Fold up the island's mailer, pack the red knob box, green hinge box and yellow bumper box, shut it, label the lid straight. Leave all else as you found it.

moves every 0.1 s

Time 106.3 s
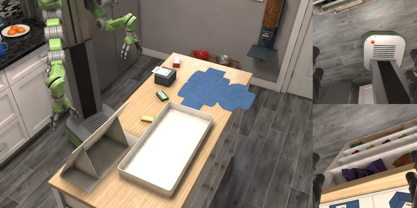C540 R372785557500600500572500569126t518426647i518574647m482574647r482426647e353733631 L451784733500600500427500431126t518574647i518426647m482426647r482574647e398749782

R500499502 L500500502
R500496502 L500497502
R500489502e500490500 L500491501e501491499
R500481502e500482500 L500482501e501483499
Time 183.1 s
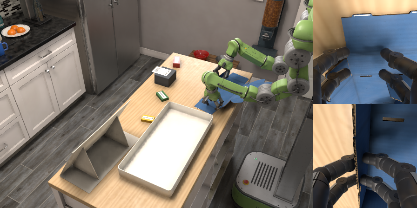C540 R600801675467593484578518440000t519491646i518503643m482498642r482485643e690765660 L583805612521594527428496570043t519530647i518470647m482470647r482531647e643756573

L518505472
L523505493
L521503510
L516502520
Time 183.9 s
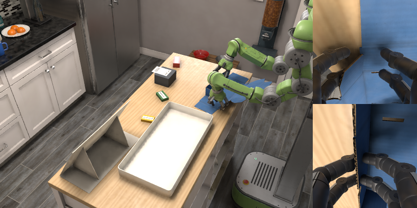C540 R600801674467593485578518440000t519491646i518503643m482499642r482485643e690765660 L590805615522594526428497570043t519530647i518470647m482468647r482530647e648757572

Lm500502499
hold
Lm500503499
L500499502m500503499
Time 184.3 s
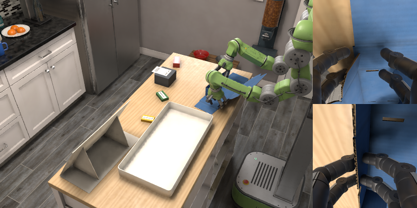C540 R600801675467593485578518440000t519491646i518503643m482498642r482485643e690765660 L589804616522594526428497570043t519530647i518470647m482468647r482530647e646757573

L497494511m500503499
L495488522m500503499
L500487529m500503499
L508490530m500503500
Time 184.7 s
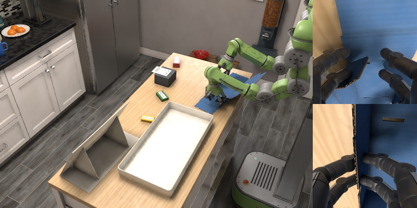C540 R599801675467593485578518440000t519491646i518503643m482498642r482485643e690765660 L588801623522594526428497570043t519530647i518470647m482470646r482530647e643756576

L517494526m500503500
L524497521
L529504514
L528508508
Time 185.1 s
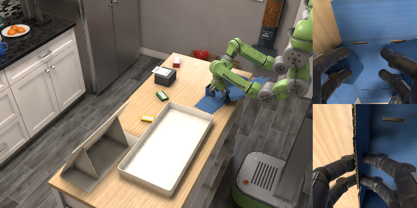C540 R599801675467593484578518440000t519491646i518503643m482498642r482485643e690765660 L596800632521594526428497570043t519530647i518470647m482473646r482530647e647757576

L518507503m500499500
L505502501
L488496498m500498501
L476492494m500497501
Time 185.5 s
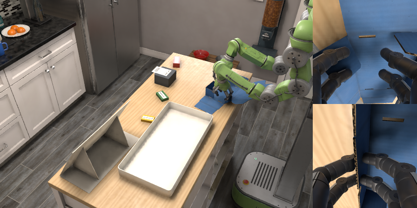C540 R600801674467593484578518440000t519491646i518503643m482498642r482485643e690765660 L599801633522594526428497570043t519530647i518470647m482472646r482530647e649758576

L471494488
L471497481m500498500
Re503503499 L473495471e487488497
L474489467500501501500t500503500i500498500m500498500r500502500
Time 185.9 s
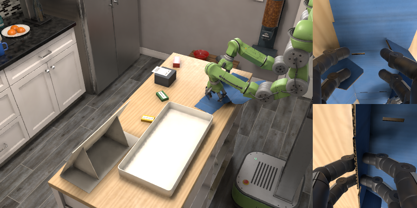C540 R599801675467593484578518440000t519491646i518503643m482498642r482485643e690765660 L587799625522594527428497570043t519529647i518470647m482470647r482530647e642754577

L482489475500506503500m500498500
L490491489500511506500
L497493500500515508500
L500494504499516509500
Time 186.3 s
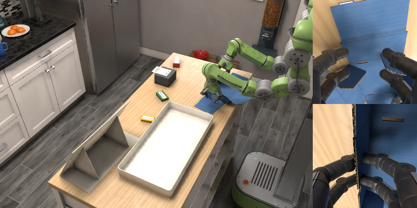C540 R600801674467593485578518440000t519491646i518503643m482498642r482485643e690765660 L582795619519595524439492579048t519532647i518469647m482468647r482532647e640751576

L501495505499517509500
L501495506500517509500
L501495506500517508500
L501495505499518508500
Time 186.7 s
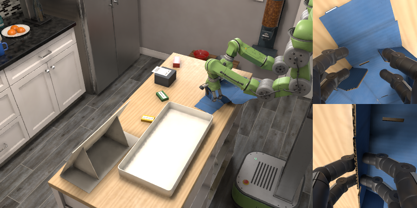C540 R600801674467593484578518440000t519491646i518503643m482498642r482485643e690765660 L582793621512597520461486591048t519532647i518469647m482468647r482532647e642750577

L501496505499518508500
L501495505499517508500
L501495505499517507500
L501495505499518507500
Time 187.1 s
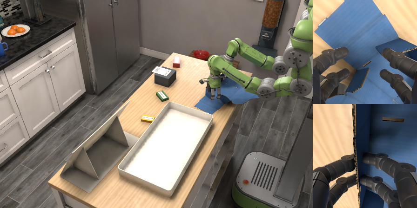C540 R600801674467593484578518440000t519491646i518503643m482498642r482485643e690765660 L582791623506599516487485598048t519532647i518469647m482468647r482532647e644749577

L501495505500518505500
L501495506500518503500
L500496505501519503500
L500495505501519503500
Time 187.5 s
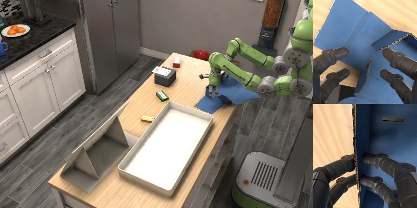C540 R600801674467593484578518440000t519491646i518503643m482498642r482485643e690765660 L582789625503599515515485598048t519532647i518469647m482468647r482532647e644747578

L501495505501519503500
L501494506501519503500
L501496505501519503500
L500495505501519503500
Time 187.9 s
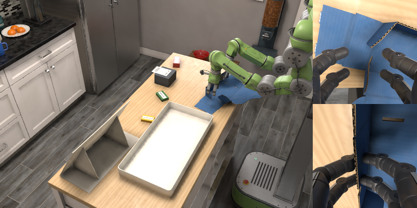C540 R600801674467593484578518440000t519491646i518503643m482498642r482485643e690765660 L582787628503599515542485590048t519532647i518469647m482468647r482532647e643745579

L501496505500518503500
L503498507499517502500
L513510512495512501500
L520520517491506500500
